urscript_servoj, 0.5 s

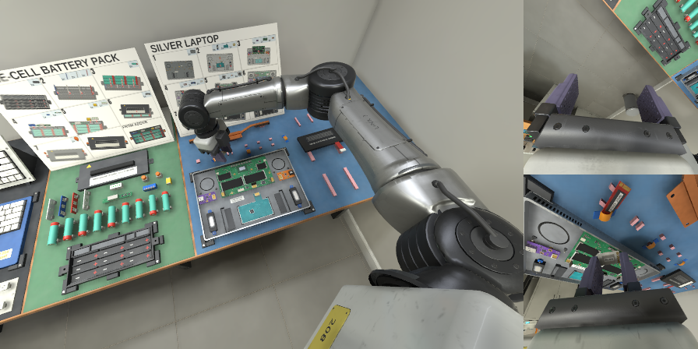R joints 81 39 -91 88 91 -97 30, 535 -232 79, -26 -9 -96, 33 -94 -1, 29. L joints 125 60 -112 93 107 -98 31, 511 403 333, 0 0 -100, 0 -100 0, 94. Torso joints 300. Base. Head -48 62. Camera 203 -48 610, 31 -35 -88, -74 -67 0
servoj([1.4098, 0.6746, -1.5834, 1.5367, 1.5918, -1.6891, 0.5278]) # right
rq_move(176) # right
servoj([2.1831, 1.0458, -1.9507, 1.6251, 1.8761, -1.7127, 0.5442]) # left
rq_move(0) # left
set_torso([0.300])
set_base([0.000, 0.000, 0.0000])
set_head([-0.8376, 1.0813])

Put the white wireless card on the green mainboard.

servoj([1.3127, 1.0519, -1.5282, 2.0141, 1.4340, -1.4673, 1.3466]) # right
rq_move(186) # right
servoj([2.1837, 1.0442, -1.9505, 1.6226, 1.8757, -1.7140, 0.5430]) # left
set_base([0.000, 0.000, -0.0001])
set_head([-0.8365, 1.0810])
